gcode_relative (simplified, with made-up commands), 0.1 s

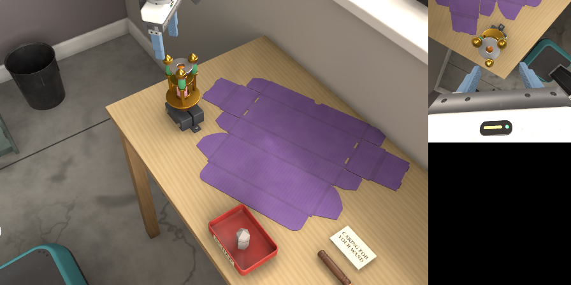R 668 -2 277, 2 0 -100, -80 -61 -2, 74. Camera 292 -730 926, 36 51 -78, 82 -58 -1

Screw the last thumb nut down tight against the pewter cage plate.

G91 G1 X-18.2 Y-0.3 Z7.0 A-0.2 B0.0 C10.8 S79.5
